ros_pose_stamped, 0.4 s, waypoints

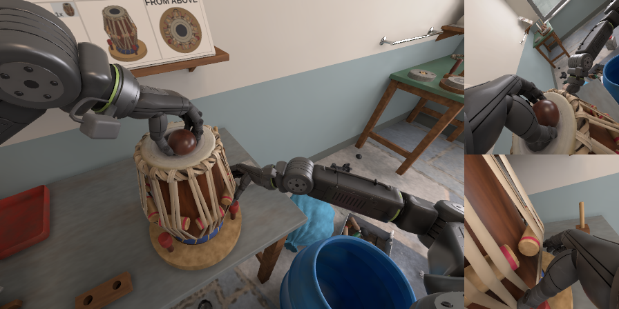R 466 -86 847, -11 82 -57, 99 14 1, 81, tips 13 -11 103, 18 89 104, 3 90 105, -10 90 102, -24 88 85. L 412 -5 1072, 7 -12 -99, -50 86 -15, 42, tips 11 -11 104, 18 -64 105, 3 -67 105, -11 -61 102, -23 -74 92. Base. Head -14 43. Camera 134 -22 1289, 71 -18 -68, -24 -97 0
right_pose: {position: {x: 0.4660, y: -0.0858, z: 0.8475}, orientation: {x: -0.581, y: -0.669, z: -0.307, w: 0.349}}
right_gripper: {position: 0.0806}
right_thumb: {thumb_x: 0.0128, thumb_y: -0.0106, thumb_z: 0.1031}
right_index: {index_x: 0.0179, index_y: 0.0895, index_z: 0.1041}
right_middle: {middle_x: 0.0031, middle_y: 0.0897, middle_z: 0.1054}
right_ring: {ring_x: -0.0103, ring_y: 0.0905, ring_z: 0.1022}
right_little: {little_x: -0.0237, little_y: 0.0883, little_z: 0.0855}
left_pose: {position: {x: 0.4115, y: -0.0050, z: 1.0722}, orientation: {x: -0.259, y: 0.963, z: -0.070, w: 0.020}}
left_gripper: {position: 0.0420}
left_thumb: {thumb_x: 0.0106, thumb_y: -0.0107, thumb_z: 0.1044}
left_index: {index_x: 0.0183, index_y: -0.0638, index_z: 0.1054}
left_middle: {middle_x: 0.0028, middle_y: -0.0667, middle_z: 0.1051}
left_ring: {ring_x: -0.0107, ring_y: -0.0614, ring_z: 0.1021}
left_little: {little_x: -0.0233, little_y: -0.0736, little_z: 0.0922}
base: {forward: 0.0000, left: 0.0000, turn_left: 0.000}
head: {pan: -0.245, tilt: 0.748}

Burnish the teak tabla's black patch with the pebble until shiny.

right_pose: {position: {x: 0.4657, y: -0.0842, z: 0.8479}, orientation: {x: -0.581, y: -0.667, z: -0.307, w: 0.350}}
right_thumb: {thumb_x: 0.0125, thumb_y: -0.0102, thumb_z: 0.1037}
right_index: {index_x: 0.0176, index_y: 0.0894, index_z: 0.1042}
right_middle: {middle_x: 0.0031, middle_y: 0.0895, middle_z: 0.1056}
right_ring: {ring_x: -0.0102, ring_y: 0.0904, ring_z: 0.1022}
right_little: {little_x: -0.0238, little_y: 0.0878, little_z: 0.0860}
left_pose: {position: {x: 0.4211, y: -0.0209, z: 1.0688}, orientation: {x: -0.264, y: 0.962, z: -0.068, w: 0.022}}
left_gripper: {position: 0.0276}
left_thumb: {thumb_x: 0.0137, thumb_y: -0.0437, thumb_z: 0.0954}
left_index: {index_x: 0.0167, index_y: -0.0457, index_z: 0.1011}
left_middle: {middle_x: 0.0034, middle_y: -0.0548, middle_z: 0.1022}
left_ring: {ring_x: -0.0102, ring_y: -0.0558, ring_z: 0.1011}
left_little: {little_x: -0.0227, little_y: -0.0736, little_z: 0.0923}
base: {forward: 0.0002, left: 0.0000, turn_left: -0.001}
